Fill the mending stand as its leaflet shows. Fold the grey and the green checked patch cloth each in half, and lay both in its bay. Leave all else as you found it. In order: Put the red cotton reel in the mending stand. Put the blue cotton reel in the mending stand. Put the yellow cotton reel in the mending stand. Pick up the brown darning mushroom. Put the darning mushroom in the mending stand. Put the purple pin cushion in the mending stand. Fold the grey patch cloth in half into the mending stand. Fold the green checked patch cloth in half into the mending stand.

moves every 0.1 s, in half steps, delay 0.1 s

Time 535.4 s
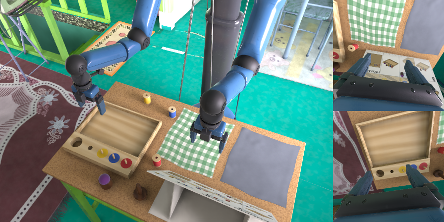C550 R416713437500600500590500456094e464672498 L529712389500600500590500456094e569676454

hold
R509500496500502500500
R523502486500506500494
R546506472500510500500
R571508459500516500492
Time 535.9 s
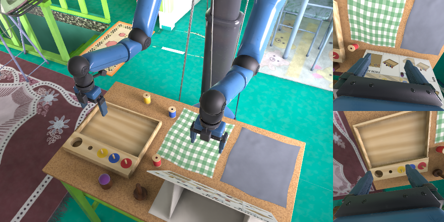C550 R421714434500600500588500453088e466673497 L528712389500600500590500456094e569676454

R587510450500520500500
R592512446500522500495
R594512447500522500500
R592512444498522500496
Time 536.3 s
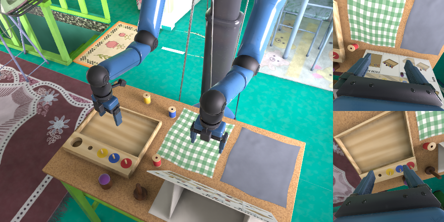C550 R441716422500600501579501439079e474673493 L529712389500600500590500456094e569676454

R592512444498522500500
R594510445500520498495
R594510445500520498500
R592512446498522500497
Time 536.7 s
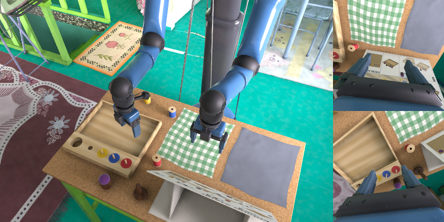C550 R461719410500600501568501427070e481671487 L529712389500600500590500456094e569676454

R585510449498520500500
R578508454500518500500
R557506466500514500500
R532504482498508500500
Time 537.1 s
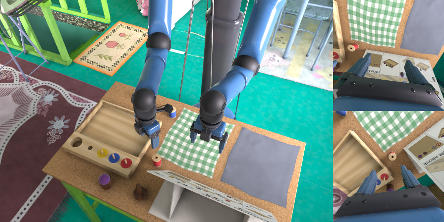C550 R478721400499600501558501418067e487667479 L529712389500600500590500456094e569676454

R514502492
L500498502
R500498500
hold
